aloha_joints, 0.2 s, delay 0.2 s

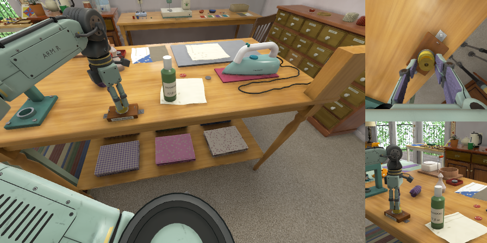R joints -76 115 80 96 -116 -96 -154, 675 194 70, 0 0 -100, -76 -65 0, 43. Torso joints 591. Base. Camera 235 -8 415, 67 -7 -74, -10 -100 0
[-1.331, 2.006, 1.403, 1.679, -2.024, -1.680, -2.687, 0.36, 0.591, 0.000, 0.000, 0.000]

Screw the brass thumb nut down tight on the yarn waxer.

[-1.329, 1.969, 1.368, 1.689, -1.987, -1.708, -2.378, 0.02, 0.591, 0.000, 0.000, 0.000]
